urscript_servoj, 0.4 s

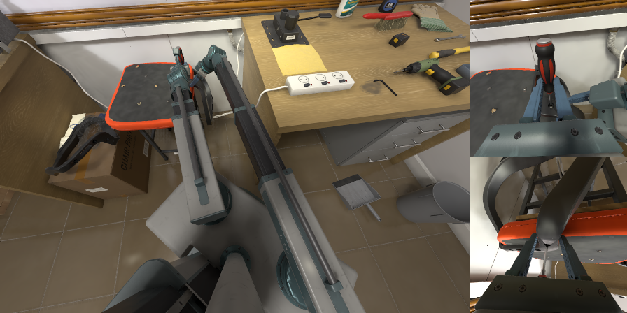R joints -55 233 238 36 -66 -64, 507 692 592, -21 64 -74, -94 -35 -4, 47. L joints 54 45 45 20 -22 158, 494 727 685, 65 67 -35, 72 -70 0, 20. Torso joints 281. Camera 11 39 1211, 36 27 -89, 59 -81 0
servoj([-0.9517, 0.233, 0.238, 0.6246, -1.1599, -1.1245]) # right
rq_move(106) # right
servoj([0.9404, 0.045, 0.045, 0.3518, -0.3858, 2.7626]) # left
rq_move(191) # left
set_torso([0.281])

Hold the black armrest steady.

servoj([-0.9517, 0.233, 0.238, 0.6222, -1.1495, -1.1081]) # right
rq_move(134) # right
servoj([1.0068, 0.050, 0.050, 0.7334, -0.5089, 2.3384]) # left
rq_move(255) # left
